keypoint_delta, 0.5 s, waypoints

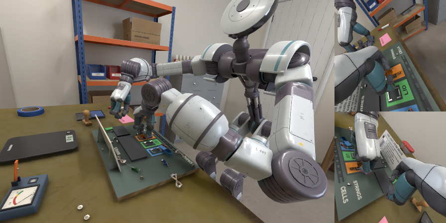R -197 286 728, -1 100 0, -31 -1 -95, 3, tips 24 41 133, 27 75 136, 9 54 93. L -76 334 648, 1 100 -2, 61 -2 -79, 9, tips 24 -37 133, 26 -79 135, 9 -54 91. Base. Camera 357, 3 31 95, 100 -9 0

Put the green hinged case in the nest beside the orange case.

R496499520502500496500501507t500500500i500500500m499500500 L489480498501501501494500507t500500500i500500500m500500502
